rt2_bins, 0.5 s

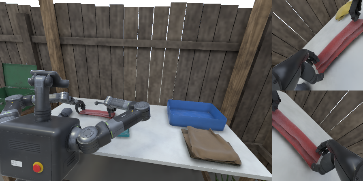R 580 -144 45, 13 2 -99, 97 19 13, 42, tips 15 19 124, 21 75 125, 4 76 126, -13 76 122, -28 78 109. L 577 136 45, 12 -4 -99, -96 26 -13, 42, tips 15 -18 124, 21 -75 125, 4 -75 125, -13 -76 121, -28 -78 110. Base. Camera -361 -491 641, 93 12 -35, 14 -99 4

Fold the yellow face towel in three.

0 126 127 153 128 132 136 145 128 128 128 128 128 128 128 128 128 128 128 128 128 128 128 126 129 152 129 132 120 143 128 128 128 128 128 128 128 128 128 128 128 128 128 128 128 128 128 128
